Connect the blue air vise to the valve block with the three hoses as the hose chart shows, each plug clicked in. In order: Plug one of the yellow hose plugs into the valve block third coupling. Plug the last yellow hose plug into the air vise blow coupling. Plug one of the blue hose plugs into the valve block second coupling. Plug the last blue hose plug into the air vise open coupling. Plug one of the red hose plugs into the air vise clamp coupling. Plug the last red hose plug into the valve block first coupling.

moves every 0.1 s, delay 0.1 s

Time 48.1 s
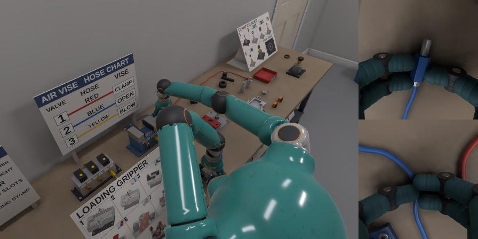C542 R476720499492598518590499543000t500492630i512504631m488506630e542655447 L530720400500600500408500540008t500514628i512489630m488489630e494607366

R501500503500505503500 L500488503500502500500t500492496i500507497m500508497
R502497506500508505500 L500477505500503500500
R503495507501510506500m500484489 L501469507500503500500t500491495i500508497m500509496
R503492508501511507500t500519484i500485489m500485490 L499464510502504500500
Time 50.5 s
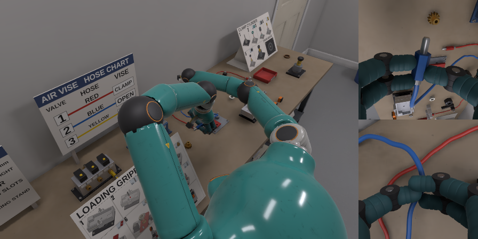C542 R497709523477590537592508537000t500495630i512499629m488507631e571651458 L519664423503594534428479566007t500514630i512490630m488490631e478584345

R502494500 L498498501
R504486500501501501500 L496495502499501501500
R508474500502502502500 L493491503497502503500
R512465500502503502500 L490488504496502504500
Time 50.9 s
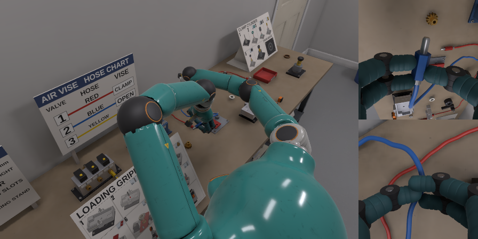C542 R498705523477589538593509536000t500495630i512499629m488507631e573650459 L518662423503594533429478567007t500514630i512490630m488490631e477584345

R515457501503504503500 L486484505495503504500
R516453500503504503500 L482480506494504505500
R517451500503505503500 L479478507493504506500
R518451498502506503500 L478477508493505507500
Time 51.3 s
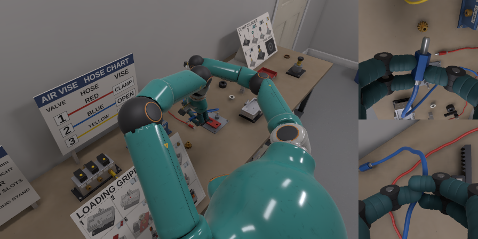C542 R505686523475586544594511531000t500495630i512499629m488507631e582642460 L511655425497597525434479573007t500514630i512490630m488490631e477585346

R520453495501507504500 L478476509492505506500t500484489i500514492m500514491
R521454492501508505500 L478476509492505506500t500482487i500515491m500515490
R524457488499510505500 L478476508492505506500t500480486i500517490m500517489
R526458484498512505500 L478476508492505507500t500479485
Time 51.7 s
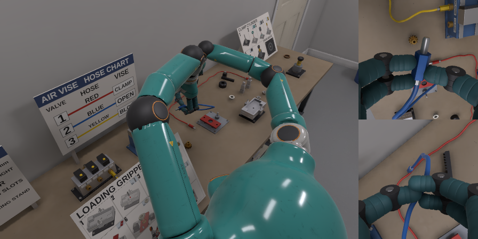C542 R513665520475584549596517521000t500495630i512499629m488507631e592633459 L501644429490599514442483580007t500514630i512490630m488490631e481588350

R528462480497513506500t500510493i500495497m500490494 L476478506493505506500i500518490m500517489
R529466477496514507500t500512491i500493496m500488493e528481491 L474481505494505506500
R528470475495516507500t500514489i500492495m500487492 L471483502496504506500
R527474474494516506500t500516487i500491493m500485490 L471487500498504505500
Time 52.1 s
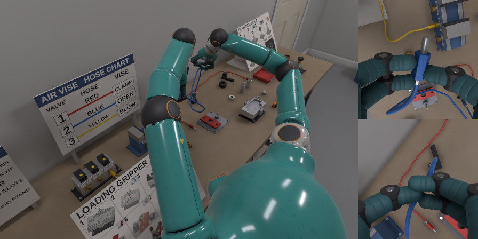C542 R526649511477583550596527499000t500495630i512499629m488507631e604625456 L490635431483598505450487586006t500513630i512490631m488490631e487592356

R525480474494515506500t500517485i500490492m500483489 L468493496500504504500
R523483474494515507500t500519484i500488491m500482488 L467497493502504504500
R521487473493516506500 L468502490505504503500
R519491473493516506500 L470507488507503502500
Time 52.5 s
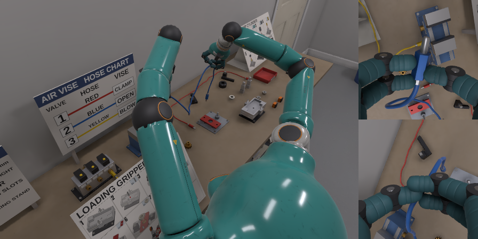C542 R537641499480585548590536474000t500496630i512497628m488508631e613620451 L476632429477597507457483588006t500513630i512490631m488490631e483591354

R517495473493515506500m500481488 L471512486508502502500
R515499473492515506500t500518485i500490492m500482489 L473515485509502501500
R513504473492515505500 L475516484510502500500
R512507473492515505500t500519484i500489492m500481488 L476516484510502500500e471495464
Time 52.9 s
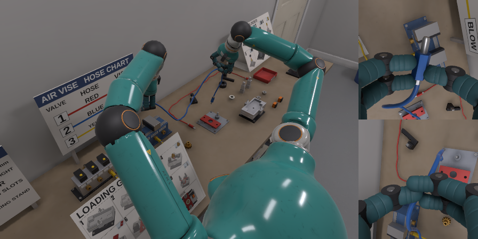C542 R544639487483588543577539450000t500496630i512497628m488508631e620617447 L464638424475595521460471587006t500514630i512490631m488490631e467587340

R510509473492515505500 L478516484510502500500
R509511473491515504500i500489491 L479516485509502500500
R509512474491515504500t500518485i500490492m500482489 L480514487508501500500
R508512474492515504500t500516487i500491494m500483490 L482513488507501499500
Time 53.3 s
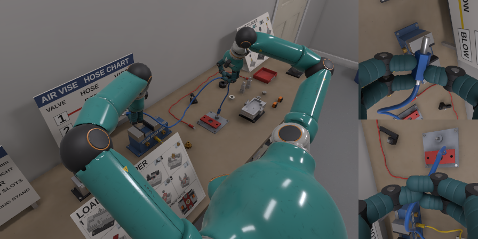C542 R548644474485592536561537430000t500496630i512497628m488508631e625616444 L454645417476590535462458583006t500514630i512490631m488490631e455586326

R508511476493514503500t500514488i500492494m500485491 L485511489506501499500
R507510479493512503500t500513490i500494495m500486492 L487509491506501500500
R506508483494510502500t500511491i500495496m500488493 L490507493505501500500
R504506486496508501500t500510493i500496497m500489494 L492506494503500500500
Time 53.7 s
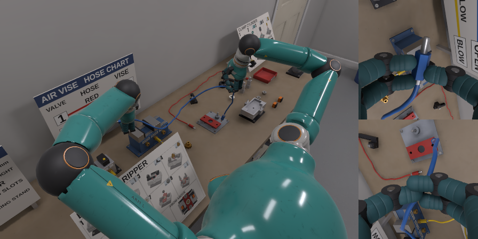C542 R551649464487595530543532416000t500496630i512498629m488508632e630615441 L447650413477587544463450579006t500514630i512490631m488490631e448588316

R503504490497506501500i500496497 L494504496502500500500
R502503494 L496503498
R501501498499501500500 L498501499501500500500
hold
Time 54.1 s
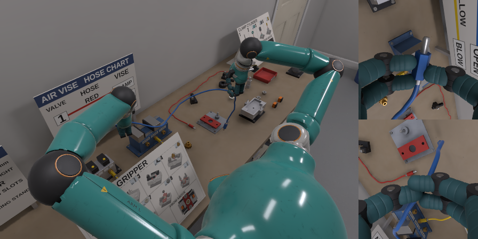C542 R553650460489595527537530412000t500496630i512498629m488508632e631614439 L445651412477585546463448577006t500514630i512490631m488491631e445589313

R500500500 L500500500
hold
hold
hold
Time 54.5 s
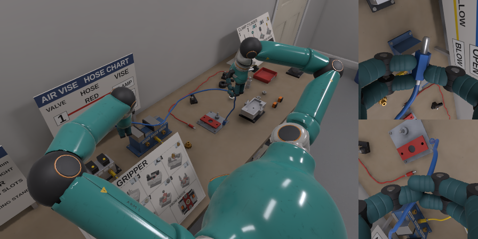C542 R553650460489596527536529412000t500496630i512498629m488508632e631614439 L445651412477585547463448577006t500514630i512490631m488491631e445589313

hold
hold
hold
hold
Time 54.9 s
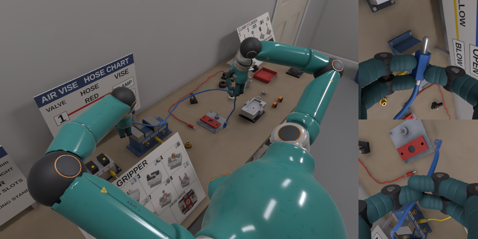C542 R553650460489596527536529412000t500496630i512498629m488508632e631614439 L445651412477585547463448577006t500514630i512490631m488491631e445589313

hold
hold
hold
hold
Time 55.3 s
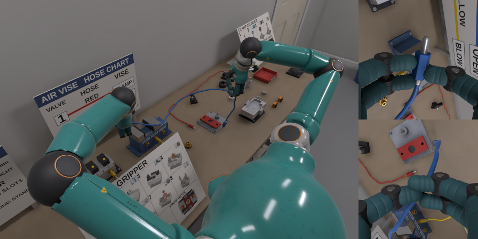C542 R553650460489596527536529412000t500496630i512498629m488508632e631614439 L445651412477585547463448577006t500514630i512490631m488491631e445589313

hold
hold
hold
hold
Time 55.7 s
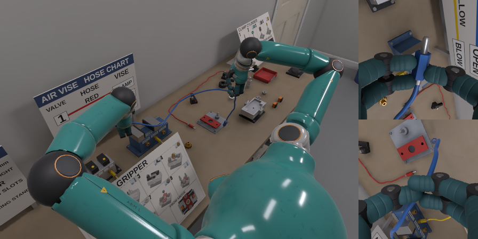C542 R553650460489596527536529412000t500496630i512498629m488508632e631614439 L445651412477585547463448577006t500514630i512490631m488491631e445589313

hold
hold
hold
hold
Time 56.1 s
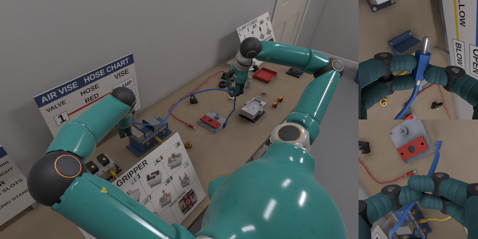C542 R553650460489596527536529412000t500496630i512498629m488508632e631614439 L445651412477585547463448577006t500514630i512490631m488491631e445589313

hold
hold
hold
hold
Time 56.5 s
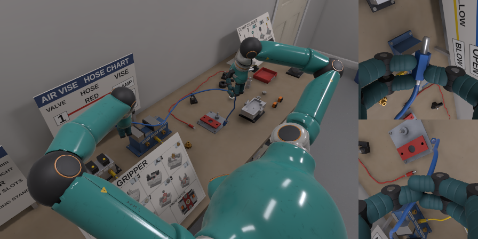C542 R553650460489596527536529412000t500496630i512498629m488508632e631614439 L445651412477585547463448577006t500514630i512490631m488491631e445589313

hold
hold
hold
hold
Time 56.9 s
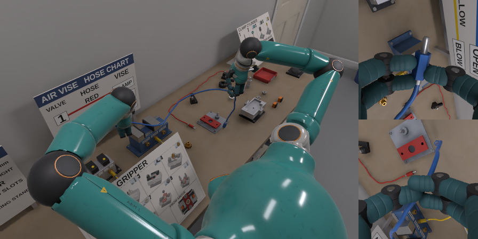C542 R553650460489596527536529412000t500496630i512498629m488508632e631614439 L445651412477585547463448577006t500514630i512490631m488491631e445589313

hold
hold
hold
hold
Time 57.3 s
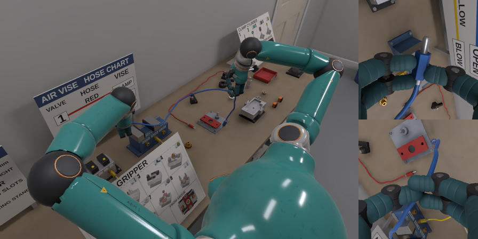C542 R553650460489596527536529412000t500496630i512498629m488508632e631614439 L445651412477585547463448577006t500514630i512490631m488491631e445589313

hold
hold
hold
hold
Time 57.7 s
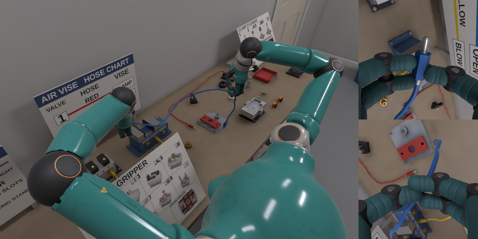C542 R553650460489596527536529412000t500496630i512498629m488508632e631614439 L445651412477585547463448577006t500514630i512490631m488491631e445589313

hold
hold
hold
hold
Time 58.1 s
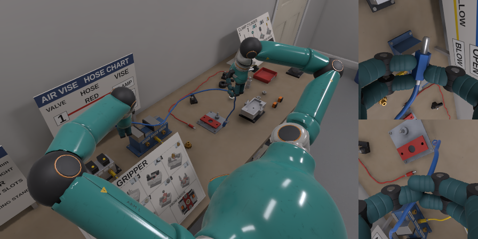C542 R553650460489596527536529412000t500496630i512498629m488508632e631614439 L445651412477585547463448577006t500514630i512490631m488491631e445589313

hold
hold
hold
hold
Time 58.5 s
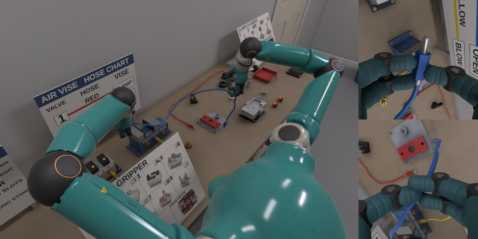C542 R553650460489596527536529412000t500496630i512498629m488508632e631614439 L445651412477585547463448577006t500514630i512490631m488491631e445589313

hold
hold
R504504500 L503499503
R510509501500500499500 L508499506500500499500
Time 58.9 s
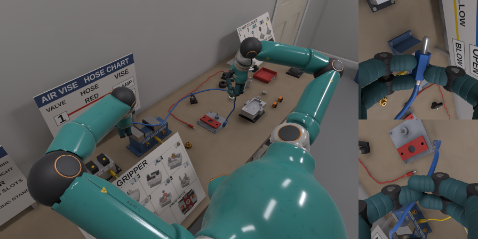C542 R553651460489596527536529412000t500496630i512498629m488508632e631614439 L445651412477585547463448577006t500514630i512490631m488491631e445589313

R519515503499499498500 L514499511501501498500
R525520503499498497500 L517499514501501498500e507497512
R527524503499498496500e520496478 L518498514501501498500e509496514
R526526502498498496500e517498481 L517498513501501498500
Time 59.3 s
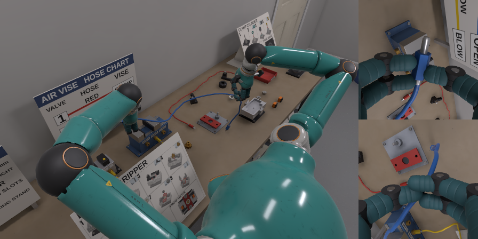C542 R562658461492596526539527412000t500496630i512498629m488508632e638612432 L451651417479585548463448577006t500514630i512490631m488491631e447589317

R516529497497498497500 L513499511
R505532493496498497500t500512491i500494496m500487493 L510499508501500499500
R494533489495498498500t500510493i500495497m500489494 L507500506
R485532486495498499500 L504499504501500499500
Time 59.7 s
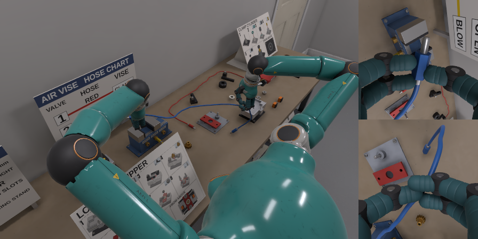C542 R567672459496598520543520412000t500496630i512498629m488508632e642611427 L457650421481585549462448576006t500514630i512490631m488491631e450588321

R482531485495498499500 L502499502
R482530484495498499500
R481530484495498500500
R480530484495498500500
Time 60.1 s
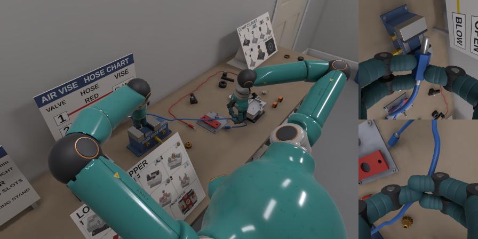C542 R559685452497599513546513412000t500496630i512499629m488508632e635614436 L457650422482585549462448576006t500514630i512490631m488491631e450588322

R480529483495499499500
R480528483496499498500
R479528483496499498500
R478527483496499498500
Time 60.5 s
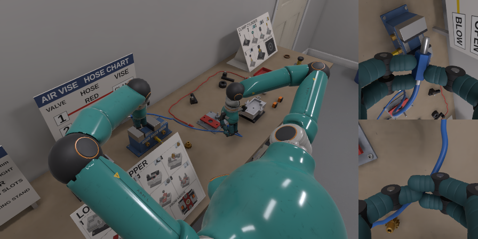C542 R550698445499600506548506412000t500495630i512499629m488508632e625622446 L457650422482585549462448576006t500514630i512490631m488491631e450588322

R478526483496500499500e470520518
R479525483496500499500
R481522484497499498500
R484520486497499498500
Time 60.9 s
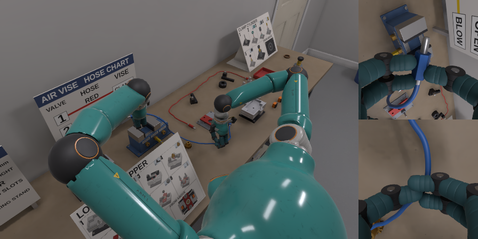C542 R541709438502600500548499412000t500496630i512498629m488508632e612631454 L457650422482585549462448576006t500514630i512490631m488491631e450588322

R487517489
R490513492499500500500
R493509494499500500500
R495506496499500500500
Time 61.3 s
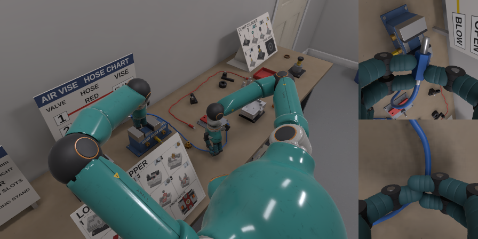C542 R536716433503600497548496413000t500496630i512498629m488508632e603639458 L457650422482585549462448576006t500514630i512490631m488491631e450588322

hold
hold
hold
R501500499500502500500
R501500499500505499500
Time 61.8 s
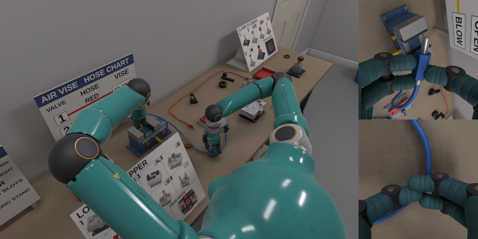C542 R535717432503600496548495412000t500496630i512498629m488508632e601640458 L457650422482585549462448576006t500514630i512490631m488491631e450588322

R503500499499508499500
R504500499499511499500
R505500498500515498500
R506501498500517498500
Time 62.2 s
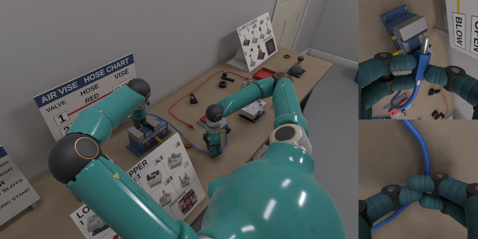C542 R536717432504600495535494406000t500496630i512498629m488508632e602640458 L457650422482585549462448576006t500514630i512490631m488491631e450588322

R506501498499516498500
R506500498499516498500
R506500498500515498500
R505501499500513499500
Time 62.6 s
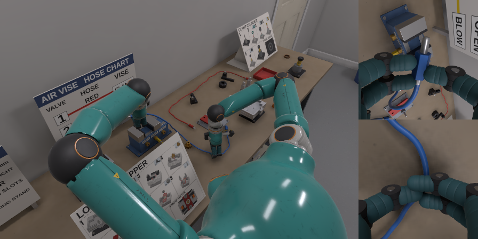C542 R539717431506600493510493401000t500496630i512498629m488508632e603640458 L457650422482585549462448576006t500514630i512490631m488491631e450588322

R503501499500511499500
R503500499500509499500
R502500499500506499500
R502500500500503499500
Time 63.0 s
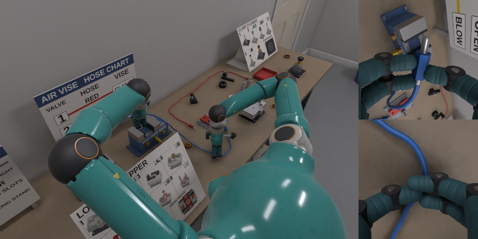C542 R540718430507600493495493400000t500496630i512498629m488508632e605640457 L457650422482585549462448576006t500514630i512490631m488491631e450588322

R501500500
R500500500500501500500
hold
R500500500
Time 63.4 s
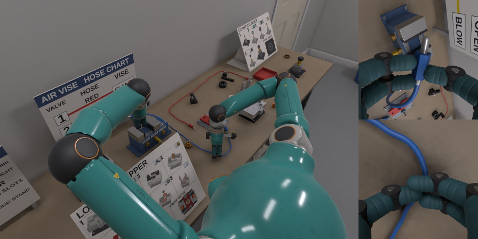C542 R541718430507599493492493401000t500496630i512498629m488508632e605640457 L457650422482585549462448576006t500514630i512490631m488491631e450588322

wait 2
R498497497
R495493493500499500500e492496501
R490487487500498500500
R486485481500497499500 L500500500
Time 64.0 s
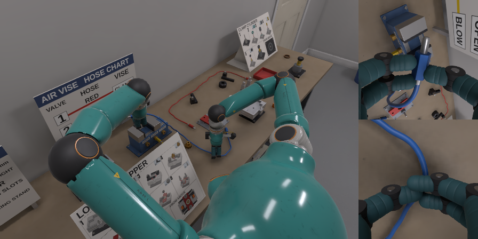C542 R539715428507599493493493400000t500496630i512498629m488508632e603639458 L458650422482585549462448576006t500514630i512490631m488491631e450588322

R484492477500496499500
R484500478500497499500
R487507482500497499500
R490510486500498499500
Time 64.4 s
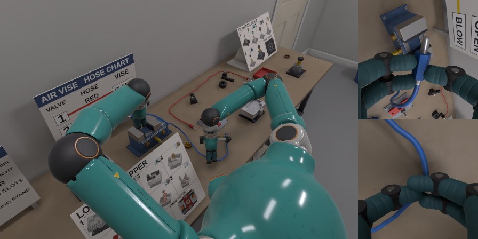C542 R533713419509599493498493400000t500496630i512498629m488508632e593642460 L457650422482585549462448576006t500514630i512490631m488491631e450588322

R493509490499499499500
R496506494499499500500
R499503497
R500501499
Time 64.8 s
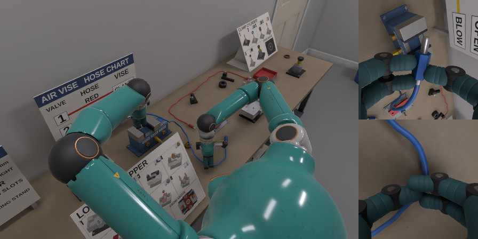C542 R530716416510599493500493400000t500496630i512498629m488508632e586646460 L458650422482585549462448576006t500514630i512490631m488491631e450588322

hold
hold
hold
hold
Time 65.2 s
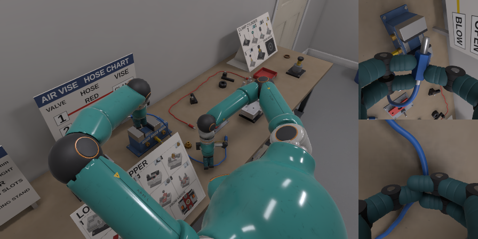C542 R530717416510599493500493400000t500496630i512498629m488508632e586646460 L458650422482585549462448576006t500514630i512490631m488491631e450588322

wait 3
Rt500508493i500498497m500490494
Rt500499497i500507500m500499497
Rt500488499i500514500m500509498
Rt500483500i500518502m500513499
Rt500482501i500517502m500514500
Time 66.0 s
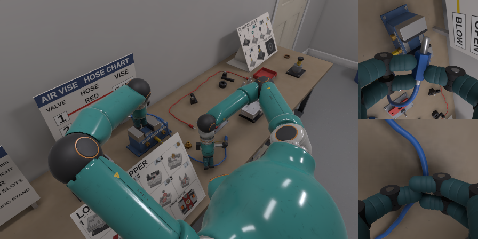C542 R530717416510599493500493400000t500494628i512501628m488509630e586646460 L458650422482585549462448576006t500514630i512490631m488491631e450588322

Rt500490501i500513502m500508501
Rt500497500m500503500
hold
hold
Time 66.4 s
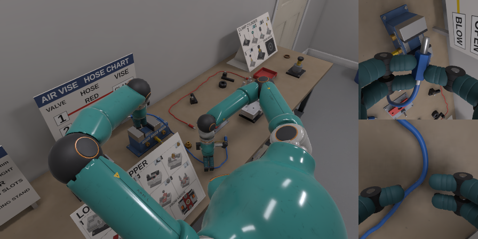C542 R530717416510599493500493400026t500477630i512519630m488521631e586646460 L458650422482585549462448576006t500514630i512490631m488491631e450588322

hold
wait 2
R499494500
R499487500
R498478500
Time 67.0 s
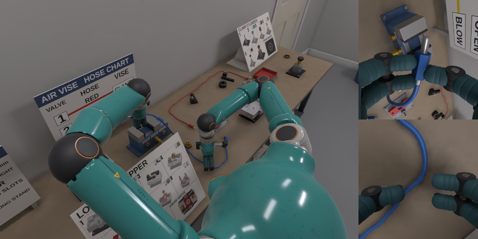C542 R530715416510599493500493400026t500478630i512521631m488521630e586646460 L458650422482585549462448576006t500514630i512490631m488491631e450588322

R497472500
R498474501500498500500
R500479503500496500500
R504487507500493500500
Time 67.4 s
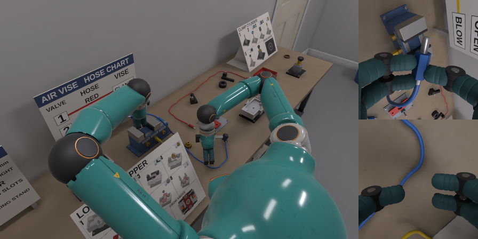C542 R529704416510599493502493400026t500478630i512521631m488521630e586640460 L457650422482585549462448576006t500514630i512490631m488491631e450588322

R506494510500489501500
R509498513499486502500
R510500515499484502500e520492498
R510500516500483502500
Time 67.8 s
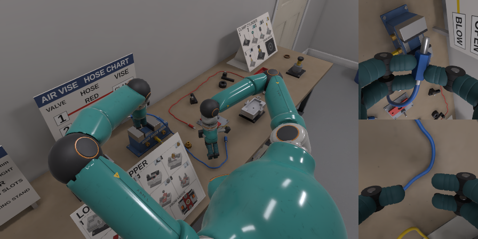C542 R532701421509599494520492402026t500478630i512521631m488521630e591637459 L457650422482585549462448576006t500514630i512490631m488491631e450588322

R510499516500483502500
R511499516500483502500
R511500516500483502500
R511500516500483501500
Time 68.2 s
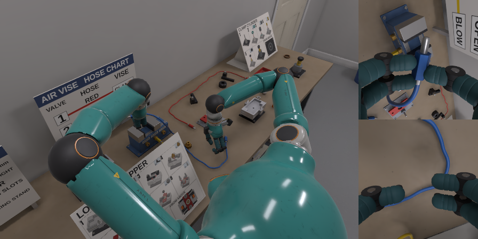C542 R537701428507600495545493411026t500478630i512521631m488521630e600634458 L458650422482585549462448576006t500514630i512490631m488491631e450588322

R511499516500483501500
R511499516500482502500
R511500516500482502500
R510500516500483502500
